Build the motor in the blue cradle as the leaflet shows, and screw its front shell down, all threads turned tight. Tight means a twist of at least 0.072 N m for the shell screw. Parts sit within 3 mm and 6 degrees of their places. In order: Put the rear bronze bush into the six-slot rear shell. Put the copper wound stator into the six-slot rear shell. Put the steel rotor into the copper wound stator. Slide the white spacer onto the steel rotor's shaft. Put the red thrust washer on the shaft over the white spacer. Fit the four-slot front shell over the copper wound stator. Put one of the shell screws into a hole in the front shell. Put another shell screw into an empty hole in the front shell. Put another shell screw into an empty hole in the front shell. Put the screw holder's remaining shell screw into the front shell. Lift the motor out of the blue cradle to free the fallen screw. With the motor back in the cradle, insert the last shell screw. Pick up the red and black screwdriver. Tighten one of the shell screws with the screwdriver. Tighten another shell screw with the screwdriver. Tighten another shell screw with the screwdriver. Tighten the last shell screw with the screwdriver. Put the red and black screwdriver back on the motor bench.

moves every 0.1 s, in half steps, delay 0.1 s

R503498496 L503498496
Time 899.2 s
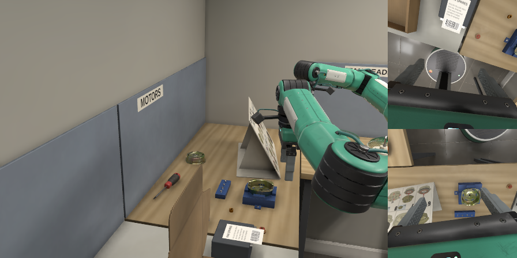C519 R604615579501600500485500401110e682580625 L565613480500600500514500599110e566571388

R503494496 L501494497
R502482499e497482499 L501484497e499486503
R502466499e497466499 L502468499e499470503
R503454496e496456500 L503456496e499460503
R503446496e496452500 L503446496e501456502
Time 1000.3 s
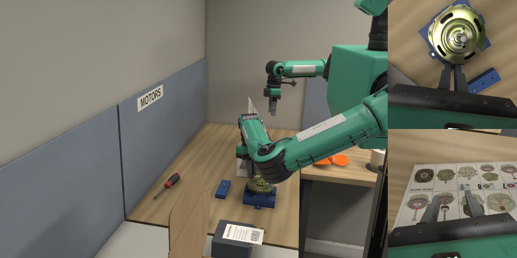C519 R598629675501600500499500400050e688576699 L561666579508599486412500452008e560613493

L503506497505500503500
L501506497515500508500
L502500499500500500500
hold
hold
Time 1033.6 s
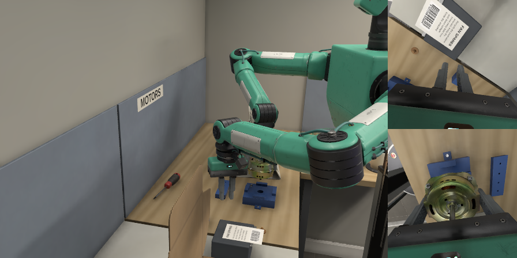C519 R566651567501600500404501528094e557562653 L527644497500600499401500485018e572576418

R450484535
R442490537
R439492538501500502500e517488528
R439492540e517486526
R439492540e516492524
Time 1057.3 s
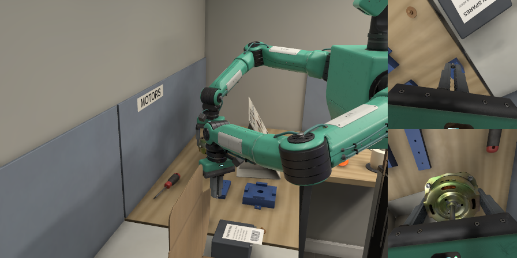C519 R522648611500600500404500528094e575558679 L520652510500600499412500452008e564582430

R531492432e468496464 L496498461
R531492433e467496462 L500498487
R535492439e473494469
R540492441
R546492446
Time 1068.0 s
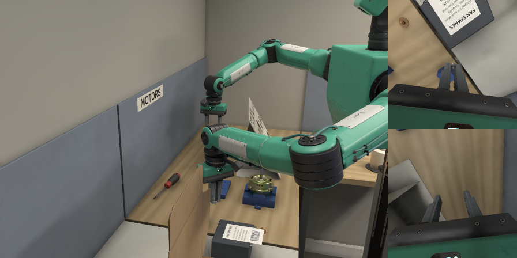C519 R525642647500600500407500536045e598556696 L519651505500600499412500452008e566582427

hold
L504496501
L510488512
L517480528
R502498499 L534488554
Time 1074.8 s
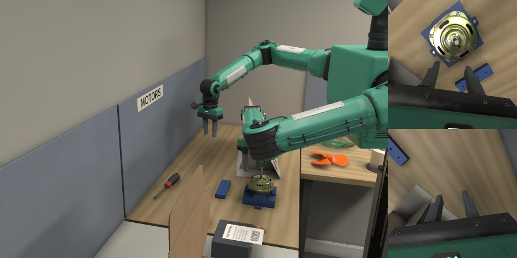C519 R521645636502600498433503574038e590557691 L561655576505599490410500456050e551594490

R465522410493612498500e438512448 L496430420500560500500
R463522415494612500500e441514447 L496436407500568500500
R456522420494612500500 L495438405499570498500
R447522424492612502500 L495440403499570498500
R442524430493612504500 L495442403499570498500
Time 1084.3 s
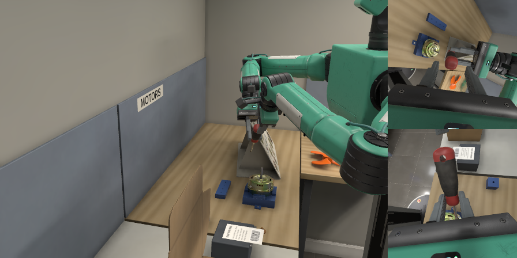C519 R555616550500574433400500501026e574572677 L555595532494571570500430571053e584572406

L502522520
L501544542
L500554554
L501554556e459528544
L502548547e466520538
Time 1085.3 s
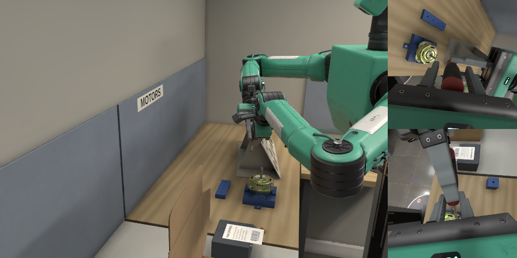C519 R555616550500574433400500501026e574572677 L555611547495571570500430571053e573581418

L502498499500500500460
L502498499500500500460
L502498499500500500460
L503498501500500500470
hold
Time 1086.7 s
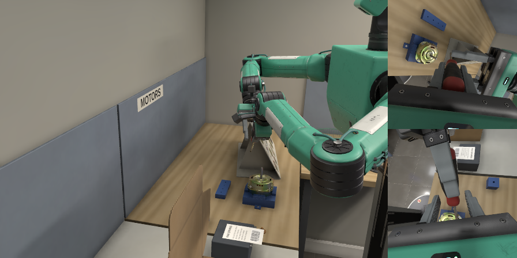C519 R555616550500574432400501501050e574572677 L555611547495571570500430571029e573581418

R501488510
R502470527
R505458549 L503498501498486501500
R505452570 L503498501492464500500
R503458583 L506500505487442498500e472510538
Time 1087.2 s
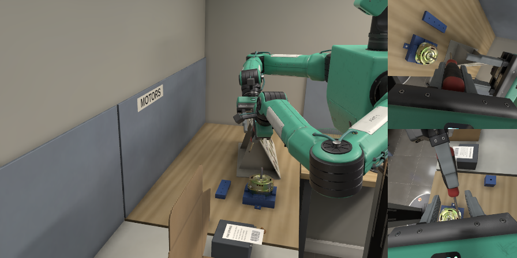C519 R555610557500574433400501501050e579569682 L555611547489572568494431572029e573581418

R502468587 L506498505484424495500
R501478590e580488554 L505498503485412492500
R502482594 L506496500484406490500e430510618
R501480596 L512498498486402488500
R502478598 L518498498489400485500e436470636
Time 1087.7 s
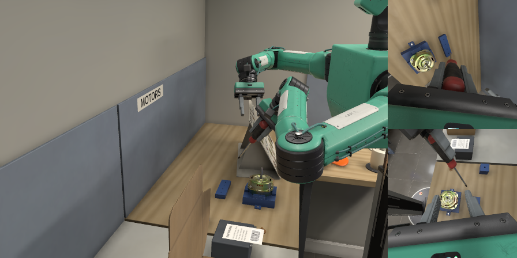C519 R555602582500574432400500501050e601565698 L556611547455583534438444555029e560583437

R503478597 L523496499492402482500e444414616
R505478595 L522496497494402481500e459378603
R502478594 L524496497498402482500
R502478594 L527494498503402482500e490390560
R502480585 L527496500507402483500e504330545
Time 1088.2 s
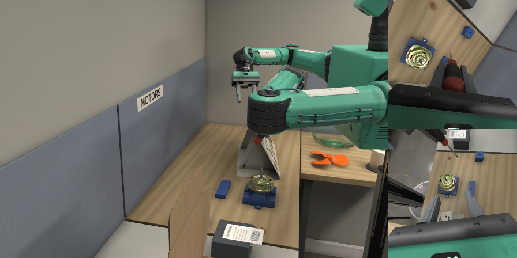C519 R556596613500574432400501501050e628563707 L562611548464592483412461473029e547559471

R502482573 L526494502512400484500e514362531
R504488551 L528496508516402484500e507454510
R501492523 L524496511517402488500e499506496
R500498500503500501500 L522498510518404492500e497520484
R500498494 L522498510520404496500e499518477
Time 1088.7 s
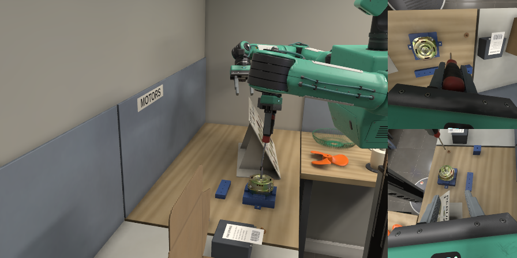C519 R556593625500574432400501501050e636562708 L568611550495597477460477412029e548542474

R503498497 L523500512521404500500e501514470
R506498498500500500500 L519502513520402504500e504510472
L515504514519406507500e504504474
L512508513517416507500
L511518509513436507500
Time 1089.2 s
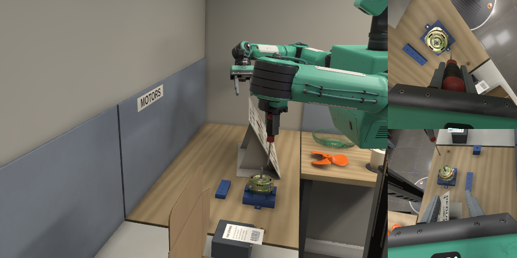C519 R556593624500574433400500501050e636562708 L572612555504600499552496414029e549545466

L510538505506466505500
L509550503
L505548503
L502536499
L503518497
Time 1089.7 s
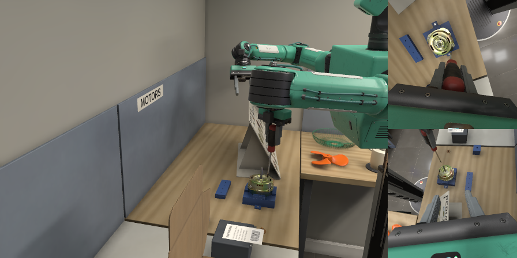C519 R556594624500574433400500501050e636562708 L574623556503600501564499423029e548550467

hold
hold
L501498497
hold
hold
hold
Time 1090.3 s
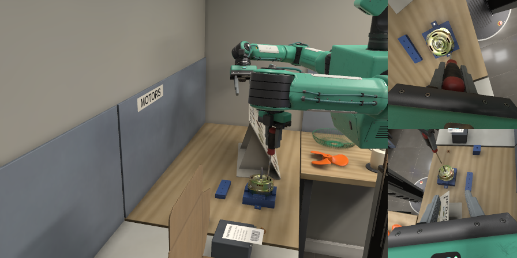C519 R556594624500574433400500501050e636562708 L574624556503600501564499423029e548552467

R503496495 L503496497
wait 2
L501498497
hold
L514506504
L528516510
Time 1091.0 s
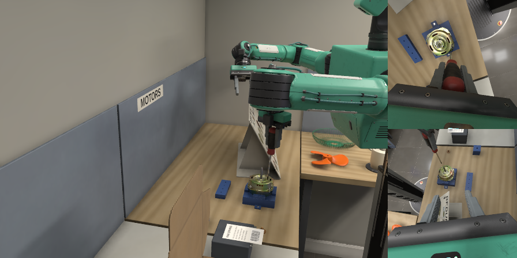C519 R556593624500574433400500501050e635562708 L574624556503600501564499423029e548552467

L526526509
L513534502
L503530497500502500500
L501518496500504500500
L503512497500504500500
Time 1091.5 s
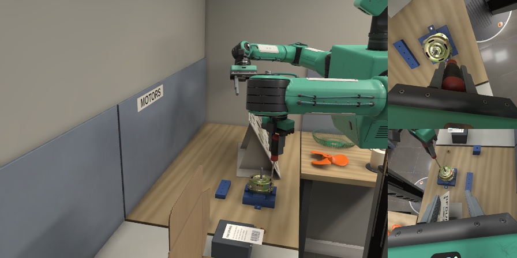C519 R556593624500574433400500501050e635562708 L577632557503600501563499422029e547556471

L503510497500508500500
L504504492500542500500e501492502
L506500486500586500500
L504498480500610500500
L500498479500616500500
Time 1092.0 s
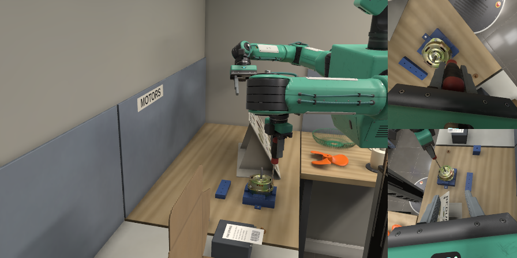C519 R556593624500574433400500501050e636562708 L578634555503600500512500401029e547556470

L496498480498616501500
L503498503498454501500e499500509
hold
hold
hold
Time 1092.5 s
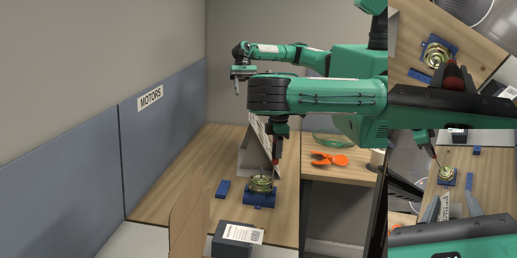C519 R556593624500574433400500501050e636562708 L578634555503600499510499400029e547556470

hold
L501502491501540504500
L500504487502572506500
L501502489502552506500
L500498494499518504500
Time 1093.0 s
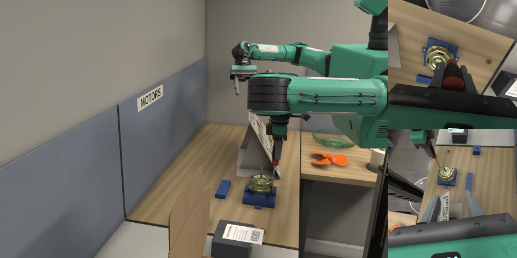C519 R556593624500574433400500501050e636562708 L578634554502600500478500402029e547556469

hold
L499498498
L499498498501502502500
L498498494501518502500
L498498492499532503500
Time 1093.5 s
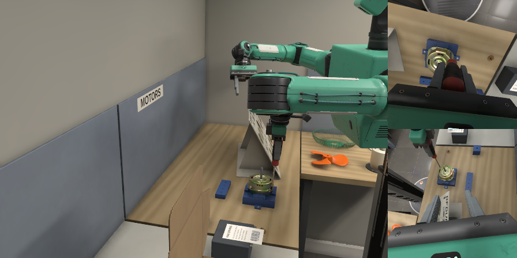C519 R556593624500574433400500501050e636562708 L578634553501600500473500404029e547555469

L498498494499524503500
L499498498499510503500
L502498499501502502500
hold
L501498497501502502500
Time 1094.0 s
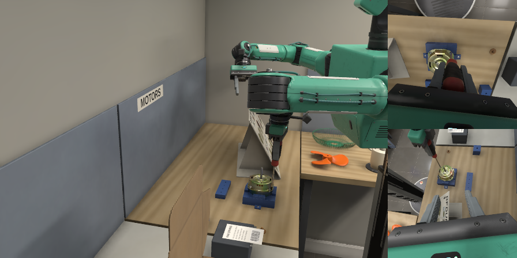C519 R556593624500574433400500501050e636562708 L577634553500600499459499409029e547555469

L499498496501518502500
L498498494501534502500
L498498494503526501500e502492493
hold
hold
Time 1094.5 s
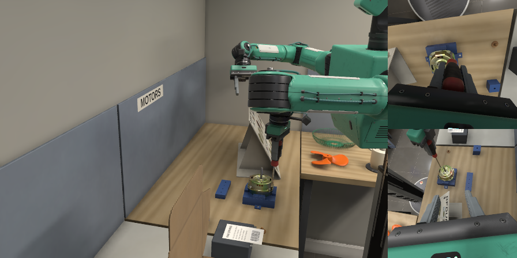C519 R556593624500574433400500501050e636562708 L577634552500600500444500417029e547554468

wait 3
L504498499
hold
hold
L501500497500520500500
L501500496499536498500
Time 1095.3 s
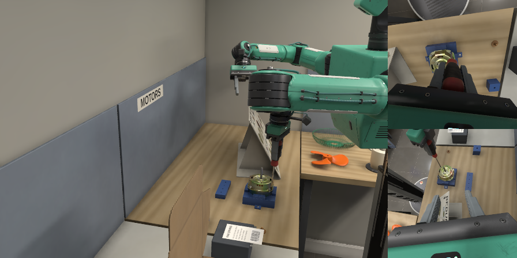C519 R556593624500574433400500501050e635562708 L577634552499600499443499418029e547553468

L501498496501526497500
hold
L501498497
hold
L502496499
L504486499
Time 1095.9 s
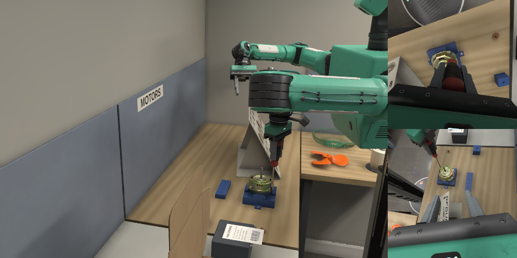C519 R556593624500574433400500501050e636562708 L576634552501600500431500428029e548553467

L501478497499496503500
L500476500498472501500
L501480502497442499500
L497486505499418498500e500494506
L498492507499406498500e499496503
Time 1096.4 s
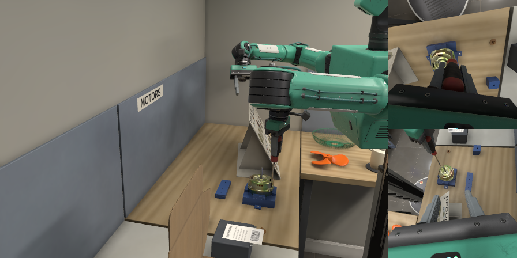C519 R556593624500574433400500501050e636562708 L576630552501600498448499414029e548551468

L498496507499400498500e499502504
L498496507499398496500
L498496507499400496500
L497500505501408497500
L499506503502444499500
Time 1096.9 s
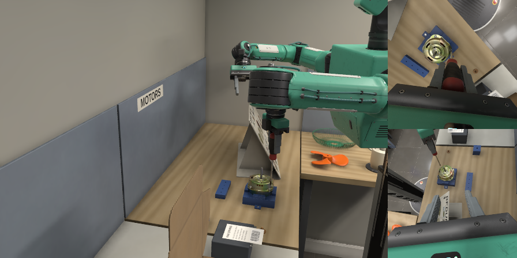C519 R556593624500574433400500501050e636562708 L575629555505600499538498407029e548552468

L502512499500480500500
L502510499
L502502499
hold
hold
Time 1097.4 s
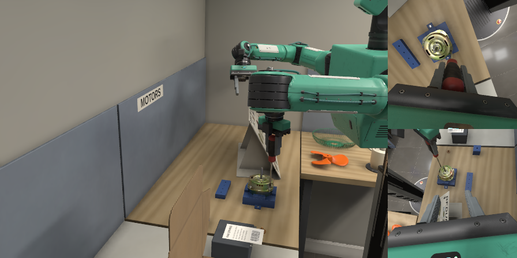C519 R556593624500574433400500501050e636562708 L575631556505600501560498420029e547554468

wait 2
L501504497500502500500
L501508496502504499500
L501510496502504499500
L501510496500512500500
L503506497500552500500e499496511
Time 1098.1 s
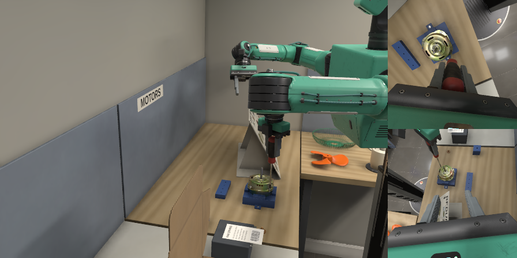C519 R556593624500574433400500501050e636562708 L574633555506600502558498419029e547555467

L503500497500594500500
L503500497499612498500
L503500495499616498500
L503500495499616498500
L503500495499616498500e499492517
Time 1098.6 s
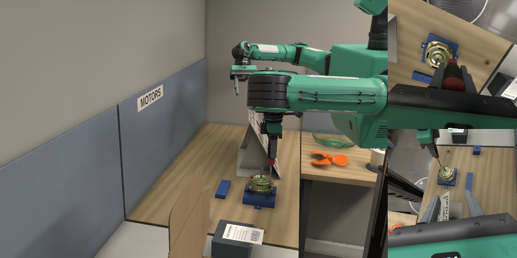C519 R556593624500574433400500501050e636562708 L574634555505600497470498405029e547554471

L503500495499616498500
L501500496499616498500
L501500496499616498500
L501498496499616498500e500490508
L501498497500616500500
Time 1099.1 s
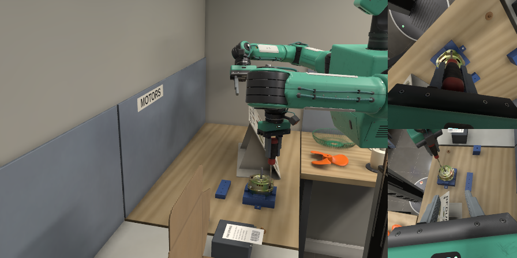C519 R556593624500574433400500501050e636562708 L574634554501600494404499473029e547553473

L501498497498616501500
L500498500497618499500
L500498500497616499500e501490502
L499498498499616498500
L501498497499616498500
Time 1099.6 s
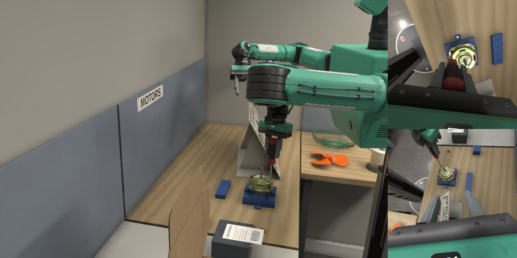C519 R556593624500574433400500501050e636561708 L573634555495600496432499574029e547550474

L502498499499616498500
L502498499497616499500e502488493
L502498499497616499500
L504498499497616499500
L504498499500616500500e501492497
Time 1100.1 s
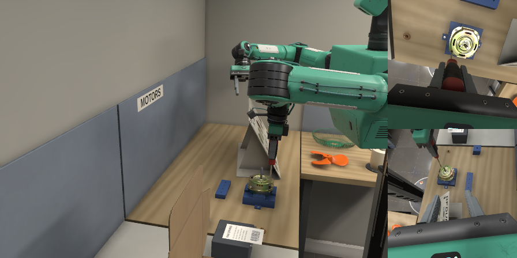C519 R556593624500574433400500501050e636562708 L573634555496600502535499594029e548548471

L504498499499608498500
L504490499498560501500
L504486499498504501500
L501488497500446500500
L501494496501406502500
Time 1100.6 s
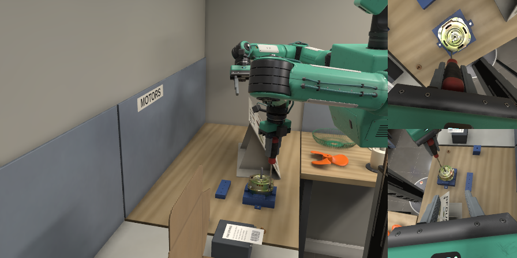C519 R556593624500574433400500501050e636561708 L574633555498600504585499552029e548546470

L501498496501390502500e499500511
L501498497501388502500
L501498497501388502500
L503498495503386501500
L503498495501386502500e499504509
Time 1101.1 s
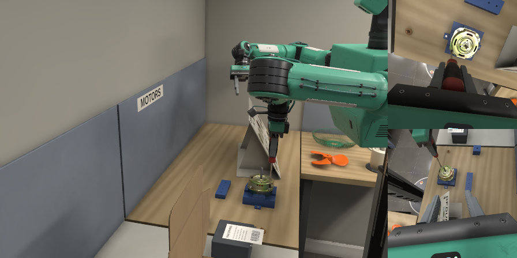C519 R556593624500574433400500501050e636561708 L573632555495600500504500600029e548546472

L503498495501386502500
L503498497501386502500
L505500496501388502500e499504503
L505498496501388502500
L504496499501386502500
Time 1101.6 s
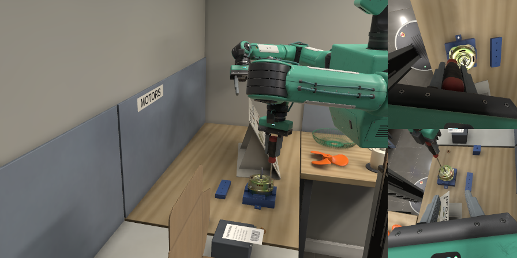C519 R556593624500574433400500501050e636562708 L574632554497600495414500551029e547548474

L504498499501386502500
L503500497501386502500e499504496
L505498496501386502500
L506498498501386502500
L504498501501388502500
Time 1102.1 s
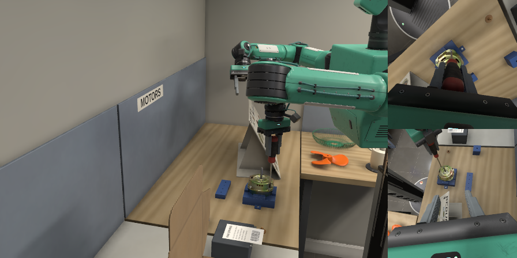C519 R556593624500574433400500501050e636561708 L574632554503600494420498440029e547550473

L503498501501388502500e501500489
L502498499501386502500
L502498499501386502500
L502498499501388502500
L502500499500396500500e500500494
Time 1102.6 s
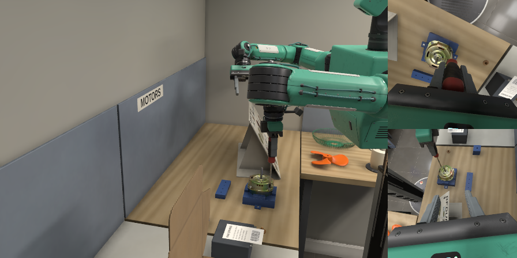C519 R556593624500574433400500501050e635562708 L574632555505600498505498400029e548550470

L504506499502436499500
L504512499
hold
L501500497
hold
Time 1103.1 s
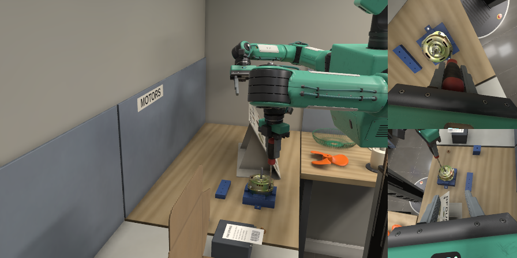C519 R556593624500574433400500501050e636561708 L574634555505600501551498414029e548551469

hold
L503500497498550501500
L503500497498598501500
L503500495497616499500
L501500496499618498500e499496511
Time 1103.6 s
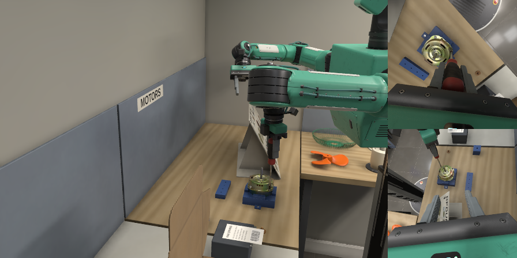C519 R556593624500574433400500501050e636561708 L574634555506600498506498400029e547551471

L501500496499616498500
L503500495500616500500
L503500495500618500500e499496509
L501500496499618498500
L499500498499618498500e499492511
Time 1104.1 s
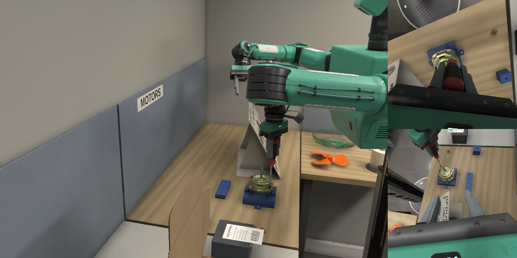C519 R556593624500574433400500501050e635562708 L574634554502600494413498450029e547550474

L499500498499616498500
L499500498499616498500
L501500497499616498500
L501500497499618498500e501492497
L500500500499618498500
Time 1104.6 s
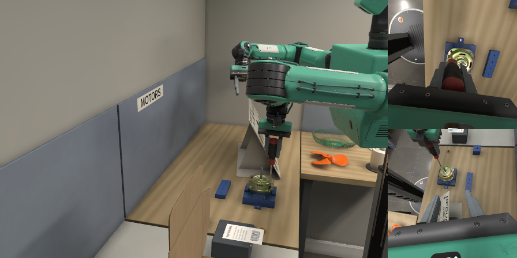C519 R556593624500574433400500501050e636562708 L574634555496600495417499555029e547548475

L500500500499618498500
L502500499499616498500e501490491
L502500499499616498500
L503500501499618498500
L504500501499618498500e501494489
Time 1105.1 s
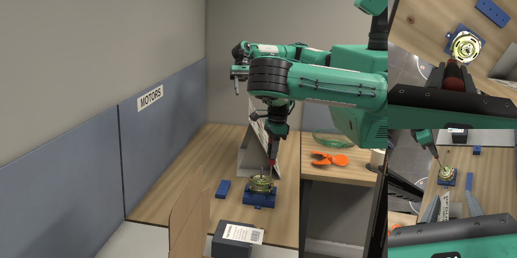C519 R556593624500574433400500501050e635562708 L573634555495600501512500599029e548546472

L504500499499618498500
L504500499499618498500
L504500499499608498500e500498492
L504494499500560500500
L504488499500502500500
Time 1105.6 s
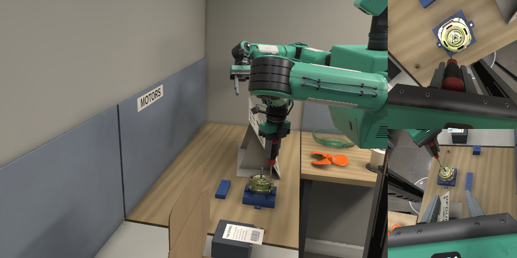C519 R556593624500574433400500501050e636562708 L573634556499600505592499540029e548544471

L501488497500446500500
L501494497501406502500
L501498496501390502500
L501498496501388502500e499498509
L501498496501386502500
